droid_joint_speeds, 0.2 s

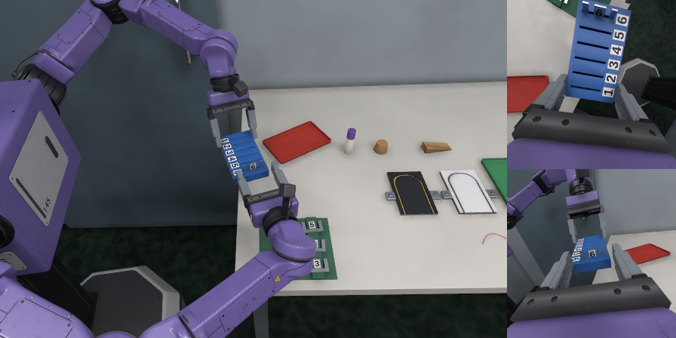R joints 70 35 105 70 144 79 -116, 567 -26 157, -18 98 2, 98 18 -1, 70. L joints 127 41 55 98 112 70 -59, 532 119 143, 7 -40 -91, -98 -18 0, 82. Torso joints 646. Camera 511 -571 746, 6 69 -72, 99 -13 -4

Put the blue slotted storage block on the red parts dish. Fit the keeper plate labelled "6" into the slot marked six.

[0.09, 0.21, 0.03, -0.11, -0.08, 0.39, -0.09, 0.26, 0.07, -0.01, -0.09, 0.00, -0.10, -0.21, 0.64, 0.24, 0.000]
